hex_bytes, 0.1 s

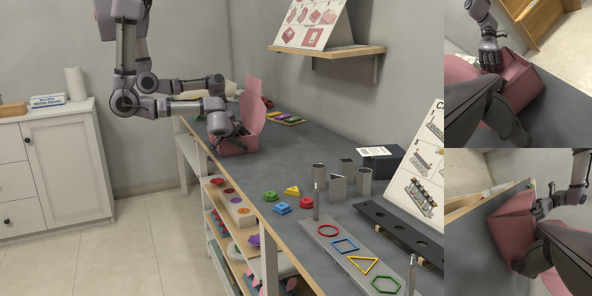R 50 485 1381, 65 72 24, -24 -10 97, 19, tips 15 39 123, 23 74 125, 5 71 125, -13 69 121, -33 71 109. L -27 502 1608, 10 99 0, -17 2 99, 96, tips 15 12 123, 25 -99 126, 5 -106 125, -16 -106 122, -39 -101 104. Base. Camera 1318, -3 33 94, 100 8 0

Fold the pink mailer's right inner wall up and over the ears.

812804816800800800F3280080080080080080080081380A80080C801800800800800800800800800800011800800800800800800800800800800800800800800800800800800
